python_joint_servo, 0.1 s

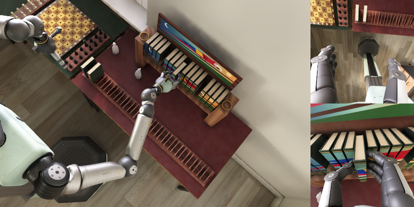R joints 44 31 -38 83 -10 -46 144, 839 -247 303, 92 -2 -40, -2 -100 1, 19, tips 0 -22 144, 23 15 146, 0 15 146, -23 15 146. L joints 154 34 -123 114 -78 49 -109, 436 190 507, 0 0 -100, 0 -100 0, 126, tips 0 76 145, 23 -74 147, 0 -74 147, -23 -74 147. Torso joints 819. Base. Camera 302 -487 1552, 26 16 -95, 67 -74 6
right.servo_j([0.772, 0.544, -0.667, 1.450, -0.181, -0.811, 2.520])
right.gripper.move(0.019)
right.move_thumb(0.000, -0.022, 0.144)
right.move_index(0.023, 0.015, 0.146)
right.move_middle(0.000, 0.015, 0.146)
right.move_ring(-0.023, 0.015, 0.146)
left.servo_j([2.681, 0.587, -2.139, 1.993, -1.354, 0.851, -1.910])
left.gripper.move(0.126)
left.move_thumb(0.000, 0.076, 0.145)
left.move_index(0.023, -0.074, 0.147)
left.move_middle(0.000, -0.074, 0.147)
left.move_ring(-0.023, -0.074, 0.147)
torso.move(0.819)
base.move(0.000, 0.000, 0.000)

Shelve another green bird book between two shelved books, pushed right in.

right.servo_j([0.776, 0.539, -0.679, 1.427, -0.162, -0.791, 2.510])
right.gripper.move(0.005)
right.move_thumb(0.000, 0.001, 0.134)
right.move_index(0.023, 0.002, 0.141)
right.move_middle(0.000, -0.001, 0.139)
right.move_ring(-0.023, 0.002, 0.141)
left.servo_j([2.682, 0.589, -2.138, 1.995, -1.354, 0.852, -1.908])
